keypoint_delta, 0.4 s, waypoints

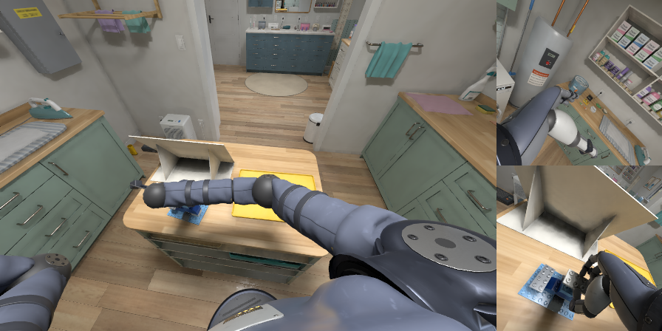R -256 593 361, -10 99 2, 30 1 95, 16, tips 17 25 107, 17 67 108, 6 45 62, -10 43 56, -22 41 51. L -657 136 41, -66 29 69, 71 -4 70, 96, tips 15 12 123, 21 -106 124, 4 -106 125, -13 -107 122, -28 -104 102. Base. Head -23 47. Camera 704, 0 74 68, 100 0 0

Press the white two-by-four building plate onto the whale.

R497520500502500514493499487t500507497i501492496m500500500r500499500l501499501 L501499500500501501500500501 B500500500
